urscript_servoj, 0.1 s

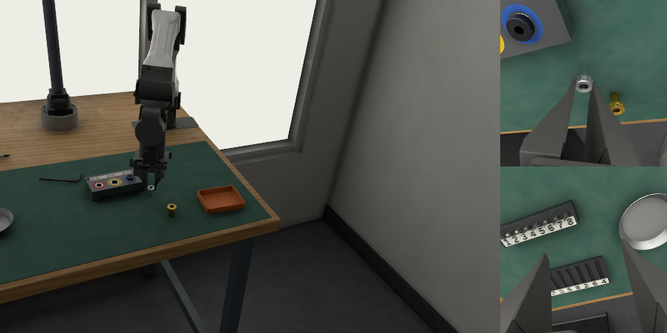R joints 0 23 77 79 90 3, 396 -296 117, 1 0 -100, 5 100 0, 75. L joints 22 26 88 53 90 0, 428 150 47, 21 -8 -97, 37 93 0, 16. Camera 1375 -141 752, -73 43 -53, 42 90 14
servoj([0.0063, 0.4066, 1.3424, 1.3787, 1.5727, 0.0580]) # right
rq_move(0) # right
servoj([0.3873, 0.4568, 1.5372, 0.9182, 1.5751, 0.0049]) # left
rq_move(199) # left

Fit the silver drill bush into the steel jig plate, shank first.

servoj([0.4062, 0.4416, 1.4429, 1.0280, 1.5688, -0.0240]) # left
rq_move(216) # left
